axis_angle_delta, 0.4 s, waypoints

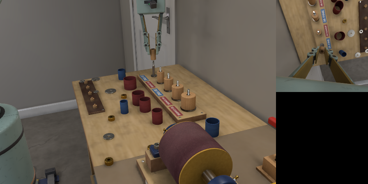R 244 -725 956, 0 0 -100, 34 94 0, 24. Base. Camera -930 -314 1300, 88 -24 -41, -29 -95 -6

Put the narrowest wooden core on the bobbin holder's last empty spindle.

position: 0.0 0.0 -3.0; rotation: 0.04 -0.08 1.00 0.5; gripper: 1.9
base: 0.0 0.0 0.0
